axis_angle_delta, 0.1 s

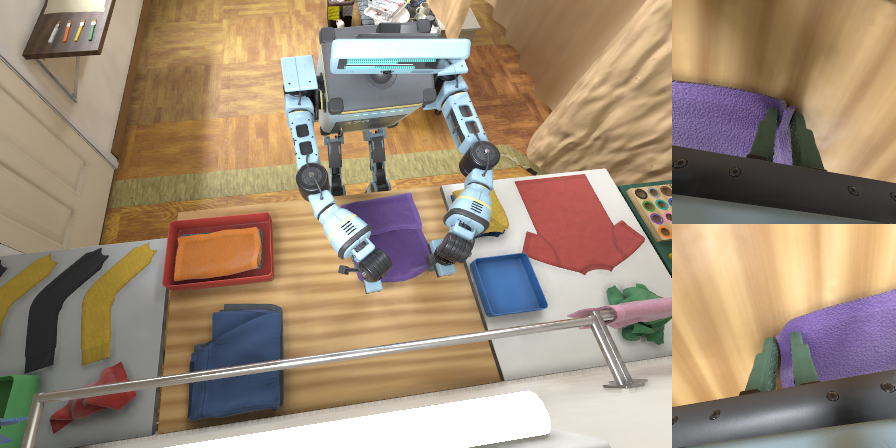R 671 -116 795, -8 0 -100, -100 -2 8, 16. L 655 116 795, -9 -1 -100, 100 3 -9, 17. Base. Camera 942 -287 1835, -43 9 -90, 16 99 2

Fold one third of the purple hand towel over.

right position: -0.2 -0.1 -0.2; gripper: 1.2
left position: -0.2 0.0 -0.3; rotation: 0.41 0.91 0.00 0.7; gripper: 1.2
base: 0.0 0.0 0.0
